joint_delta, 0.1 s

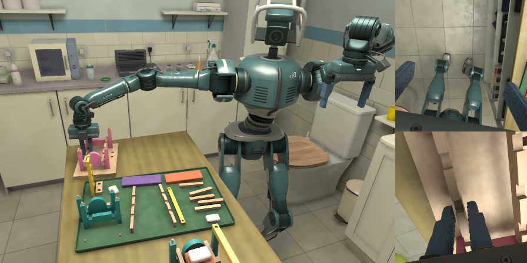R joints 92 104 -108 49 -80 78 -61, 141 -787 65, -1 1 -100, -9 100 1, 17. L joints 135 12 -112 66 -46 99 -131, 477 62 406, 0 0 -100, 0 -100 0, 110. Torso joints 408. Base. Camera 1202 -459 691, -88 11 -45, 11 99 4

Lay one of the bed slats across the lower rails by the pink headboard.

R499502508501497504501507 B500500500
